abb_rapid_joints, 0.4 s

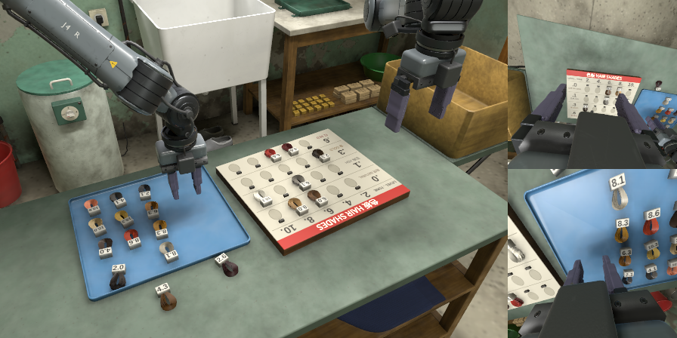R joints 2 64 -66 111 -33 -45 109, 161 -311 872, 0 0 -100, -10 -100 0, 38. L joints 4 0 -30 111 5 -115 25, 388 62 1082, 0 0 -100, 0 -100 0, 94. Torso joints 658. Base. Camera 821 -481 1461, -70 35 -62, 45 89 1
T_ROB_R: MoveAbsJ [1.9,64.2,-66.4,111.3,-33.2,-44.6,109.2], vmax, fine, tool0;
T_ROB_R: g_MoveTo 38.1;
T_ROB_L: MoveAbsJ [4.3,-0.2,-29.9,111.4,4.8,-115.3,25.5], vmax, fine, tool0;
T_ROB_L: g_MoveTo 94.0;
Set_torso [657.8];
Set_base [0.0,0.0,0.0];

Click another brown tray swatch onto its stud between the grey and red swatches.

T_ROB_R: MoveAbsJ [-2.1,70.2,-66.8,106.0,-24.2,-34.7,104.0], vmax, fine, tool0;
T_ROB_L: MoveAbsJ [4.3,-0.1,-29.9,111.4,4.8,-115.3,25.5], vmax, fine, tool0;
Set_base [-0.1,0.1,0.0];
